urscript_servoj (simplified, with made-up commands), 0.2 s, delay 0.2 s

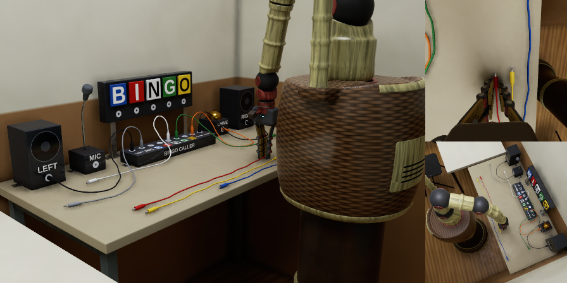R joints 18 13 88 63 -4 15 68, 438 -133 799, 1 -3 -100, -99 -14 -1, 10. Torso joints 394. Base. Camera -696 1089 1308, 73 -62 -27, -65 -76 0
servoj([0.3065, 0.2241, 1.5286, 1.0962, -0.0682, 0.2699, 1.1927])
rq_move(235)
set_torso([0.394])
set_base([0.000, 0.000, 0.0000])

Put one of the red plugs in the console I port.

servoj([0.3002, 0.2046, 1.5348, 1.1075, -0.1078, 0.2809, 1.2347])
rq_move(255)
set_base([0.000, 0.000, 0.0001])
